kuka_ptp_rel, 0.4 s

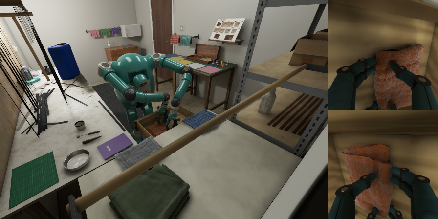R joints 75 -3 -86 69 -121 94 165, 352 82 741, 14 -32 -94, -23 91 -34, 31, tips 0 -25 146, 12 24 147, -12 23 147. L joints 77 46 -99 89 -98 38 -21, 474 106 742, 13 -30 -95, 11 -94 31, 31, tips 0 25 146, 12 -23 147, -12 -24 147. Torso joints 487. Base. Camera 1307 -341 1554, -76 36 -54, 46 88 -5

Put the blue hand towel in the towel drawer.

R: PTP_REL {A1 0.13, A2 -0.40, A3 0.10, A4 -0.38, A5 0.07, A6 0.08, A7 -0.03}
R: GRIP(40.5)
R: SET_thumb({thumb_x 0.0, thumb_y -3.9, thumb_z 0.1})
R: SET_index({index_x 0.0, index_y 3.5, index_z 0.1})
R: SET_middle({middle_x 0.0, middle_y 2.9, middle_z 0.0})
L: PTP_REL {A1 -0.09, A2 0.36, A3 0.01, A4 0.15, A5 0.09, A6 -0.06, A7 -0.29}
L: GRIP(40.7)
L: SET_thumb({thumb_x 0.0, thumb_y 4.0, thumb_z -0.1})
L: SET_index({index_x 0.0, index_y -3.9, index_z -0.1})
L: SET_middle({middle_x 0.0, middle_y -3.7, middle_z 0.0})
